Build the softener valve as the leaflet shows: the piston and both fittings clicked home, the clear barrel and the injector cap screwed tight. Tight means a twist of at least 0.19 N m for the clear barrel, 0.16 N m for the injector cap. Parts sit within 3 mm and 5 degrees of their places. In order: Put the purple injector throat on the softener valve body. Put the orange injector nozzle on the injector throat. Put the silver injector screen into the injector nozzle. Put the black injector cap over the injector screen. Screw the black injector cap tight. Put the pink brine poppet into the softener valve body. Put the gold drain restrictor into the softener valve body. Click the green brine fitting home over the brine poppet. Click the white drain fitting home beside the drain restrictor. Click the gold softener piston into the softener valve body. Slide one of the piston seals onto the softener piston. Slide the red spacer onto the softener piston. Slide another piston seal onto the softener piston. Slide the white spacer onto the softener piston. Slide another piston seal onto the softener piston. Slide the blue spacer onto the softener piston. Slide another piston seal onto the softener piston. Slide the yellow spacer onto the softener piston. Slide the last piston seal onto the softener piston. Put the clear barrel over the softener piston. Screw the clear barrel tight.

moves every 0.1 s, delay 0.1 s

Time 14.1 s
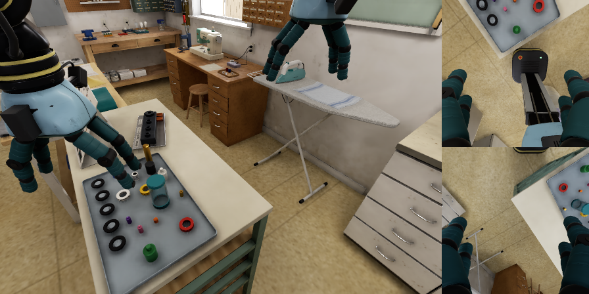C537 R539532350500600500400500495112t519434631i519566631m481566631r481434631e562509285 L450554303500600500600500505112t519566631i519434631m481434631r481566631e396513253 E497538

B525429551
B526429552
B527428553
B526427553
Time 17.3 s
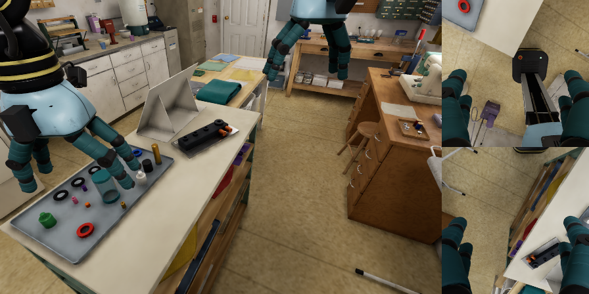C537 R539532349500600500400500495112t519434631i519566631m481566631r481434631e560508283 L450554303500600500600500505112t519566631i519434631m481434631r481566631e393513253 E497538

B505486510
B503490508
B502494505
hold
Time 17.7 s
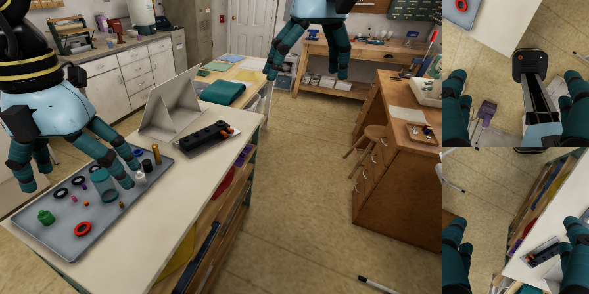C538 R539532349500600500400500495112t519434631i519566631m481566631r481434631e559508282 L450554303500600500600500505112t519566631i519434631m481434631r481566631e393513253 E497538

hold
hold
hold
hold
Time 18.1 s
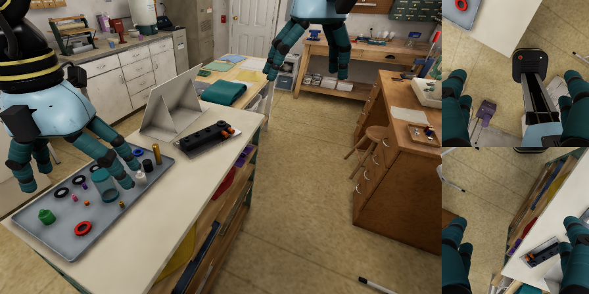C537 R539532349500600500400500495112t519434631i519566631m481566631r481434631e560508282 L450554303500600500600500505112t519566631i519434631m481434631r481566631e393513254 E497538

hold
B501500500
B505498500
B510495500
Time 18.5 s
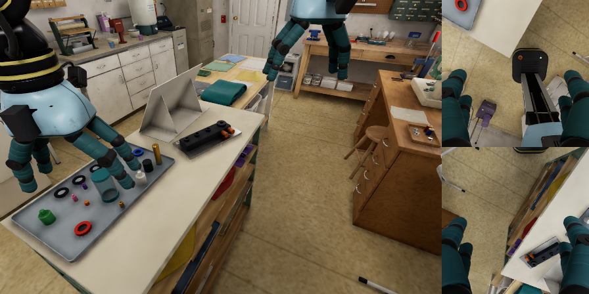C537 R539532350500600500400500495112t519434631i519566631m481566631r481434631e560508283 L450554303500600500600500505112t519566631i519434631m481434631r481566631e393513254 E497538

B517493500
B523491500
B528488501
B533486501
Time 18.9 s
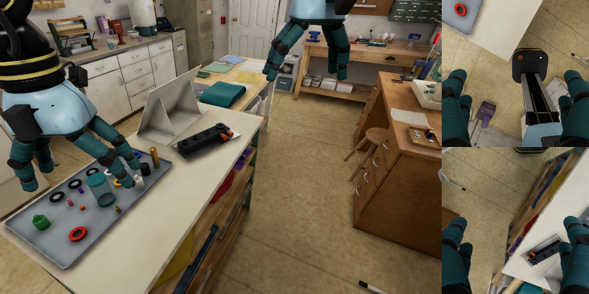C537 R539532350500600500400500495112t519434631i519566631m481566631r481434631e560509285 L450554303500600500600500505112t519566631i519434631m481434631r481566631e394513256 E497538

B538484501
B543482500
B546480500
B550479500
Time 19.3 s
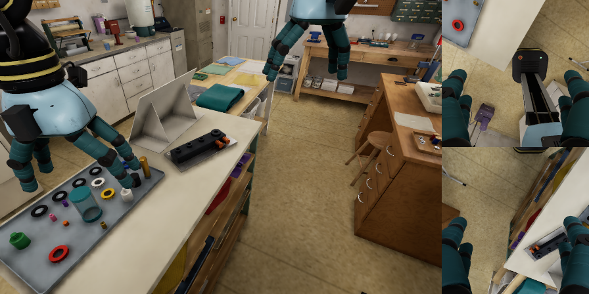C537 R539532350500600500400500496112t519434631i519566631m481566631r481434631e561509286 L450554303500600500600500505112t519566631i519434631m481434631r481566631e394513257 E497538

B553478501
B555477501
B556476501
B558476501
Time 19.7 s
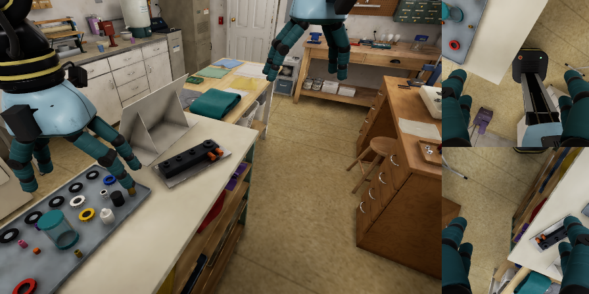C537 R539532350500600500400500496112t519434631i519566631m481566631r481434631e561508286 L450554303500600500600500505112t519566631i519434631m481434631r481566631e394513257 E497538

B559475501
B558475501
B557476501
B556477500
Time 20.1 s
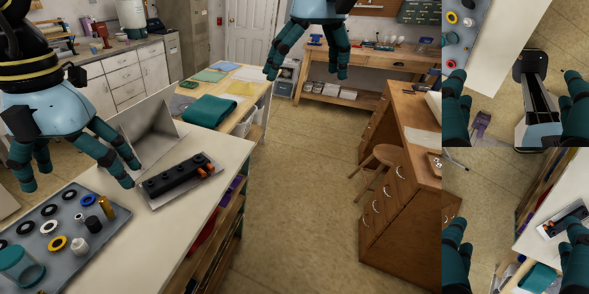C537 R539532350500600500400500496112t519434631i519566631m481566631r481434631e561508285 L450554303500600500600500505112t519566631i519434631m481434631r481566631e394513256 E497538

B554478500
B551479501
B547480501
B544481501
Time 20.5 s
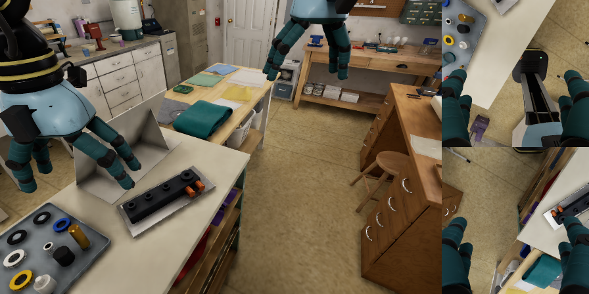C538 R539532349500600500400500496112t519434631i519566631m481566631r481434631e561508284 L450554302500600500600500505112t519566631i519434631m481434631r481566631e394513255 E497538

B540483500
B535485500
B529487500
B524490501
